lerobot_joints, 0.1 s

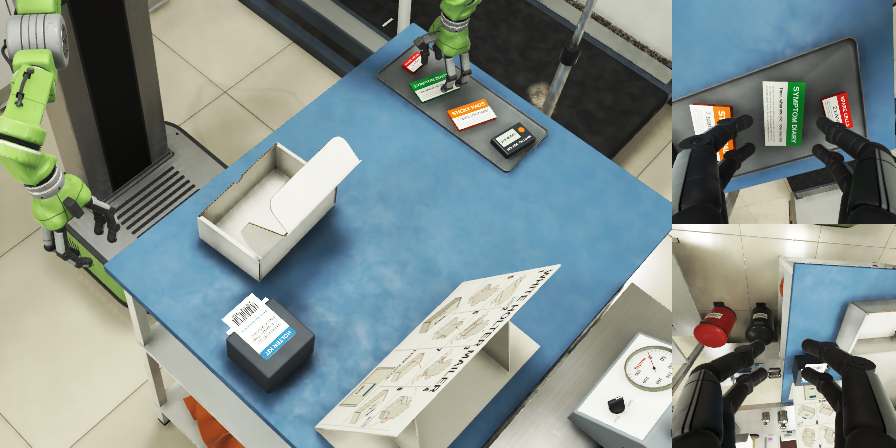R joints 41 -18 86 47 66 -131 -80, 478 -434 223, 33 12 -94, -8 99 10, 40, tips 18 -28 146, 18 28 147, -18 28 147, -18 -28 147. L joints 26 31 21 42 38 -114 -8, 574 435 56, 0 0 -100, -94 34 0, 69, tips 19 43 146, 18 -43 147, -18 -42 147, -18 43 147. Torso joints 801. Base. Camera 1257 -805 1581, -32 43 -84, 73 68 7
{"right_j1.pos": 40.5, "right_j2.pos": -17.6, "right_j3.pos": 86.5, "right_j4.pos": 46.7, "right_j5.pos": 66.1, "right_j6.pos": -131.0, "right_j7.pos": -80.2, "right_grip.pos": 32, "right_thumb_x.pos": 18.1, "right_thumb_y.pos": -28.3, "right_thumb_z.pos": 146.4, "right_index_x.pos": 18.4, "right_index_y.pos": 27.8, "right_index_z.pos": 146.5, "right_middle_x.pos": -18.4, "right_middle_y.pos": 28.3, "right_middle_z.pos": 146.7, "right_ring_x.pos": -18.4, "right_ring_y.pos": -28.0, "right_ring_z.pos": 146.9, "left_j1.pos": 25.7, "left_j2.pos": 30.8, "left_j3.pos": 20.9, "left_j4.pos": 41.6, "left_j5.pos": 37.8, "left_j6.pos": -114.5, "left_j7.pos": -7.8, "left_grip.pos": 55, "left_thumb_x.pos": 18.5, "left_thumb_y.pos": 42.8, "left_thumb_z.pos": 146.4, "left_index_x.pos": 18.4, "left_index_y.pos": -42.5, "left_index_z.pos": 146.8, "left_middle_x.pos": -18.4, "left_middle_y.pos": -42.2, "left_middle_z.pos": 146.9, "left_ring_x.pos": -18.4, "left_ring_y.pos": 42.7, "left_ring_z.pos": 146.9, "t1.pos": 801.2, "forward.pos": 0.0, "left.pos": 0.0, "turn_left.pos": 0.0}

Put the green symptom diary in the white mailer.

{"right_j1.pos": 40.5, "right_j2.pos": -17.6, "right_j3.pos": 86.5, "right_j4.pos": 46.7, "right_j5.pos": 66.1, "right_j6.pos": -131.0, "right_j7.pos": -80.1, "right_grip.pos": 32, "right_thumb_x.pos": 18.1, "right_thumb_y.pos": -28.4, "right_thumb_z.pos": 146.4, "right_index_x.pos": 18.4, "right_index_y.pos": 27.9, "right_index_z.pos": 146.4, "right_middle_x.pos": -18.4, "right_middle_y.pos": 28.4, "right_middle_z.pos": 146.6, "right_ring_x.pos": -18.4, "right_ring_y.pos": -28.4, "right_ring_z.pos": 146.8, "left_j1.pos": 25.8, "left_j2.pos": 31.0, "left_j3.pos": 20.2, "left_j4.pos": 41.5, "left_j5.pos": 37.1, "left_j6.pos": -113.2, "left_j7.pos": -8.4, "left_grip.pos": 55, "left_thumb_x.pos": 18.5, "left_thumb_y.pos": 43.0, "left_thumb_z.pos": 146.4, "left_index_x.pos": 18.4, "left_index_y.pos": -42.8, "left_index_z.pos": 146.9, "left_middle_x.pos": -18.4, "left_middle_y.pos": -42.1, "left_middle_z.pos": 146.8, "left_ring_x.pos": -18.4, "left_ring_y.pos": 42.9, "left_ring_z.pos": 146.9, "t1.pos": 801.2, "forward.pos": -0.1, "left.pos": 0.0, "turn_left.pos": 0.0}
